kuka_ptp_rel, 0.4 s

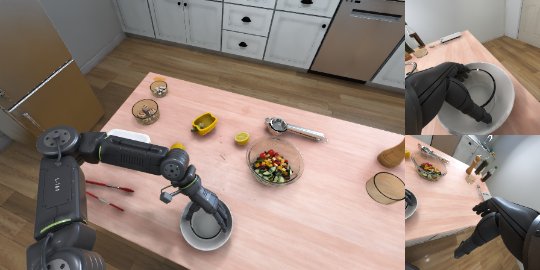R joints 155 14 -106 120 -69 70 -82, 346 36 1216, 0 0 -100, 100 0 0, 81, tips 13 -10 103, 18 89 104, 3 90 105, -11 90 102, -24 88 86. L joints 92 96 -101 130 116 -47 -12, 347 248 1003, -24 -35 -91, -76 64 -5, 81, tips 14 12 103, 19 -99 99, 4 -95 105, -10 -91 102, -24 -86 87. Torso joints 738. Camera 299 104 1651, 21 54 -81, 92 -39 -3

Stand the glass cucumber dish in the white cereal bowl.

R: PTP_REL {A1 0.05, A2 -0.06, A3 0.06, A4 0.01, A5 0.05, A6 0.02, A7 0.06}
L: PTP_REL {A1 1.67, A2 0.39, A3 2.78, A4 0.46, A5 1.23, A6 -3.08, A7 2.23}
L: SET_thumb({thumb_x -0.6, thumb_y 15.9, thumb_z -8.7})
L: SET_index({index_x -0.7, index_y -13.0, index_z -10.4})
L: SET_middle({middle_x -0.2, middle_y -10.3, middle_z -9.0})
L: SET_ring({ring_x -0.6, ring_y -11.6, ring_z -7.3})
L: SET_little({little_x -0.9, little_y -10.7, little_z -9.0})
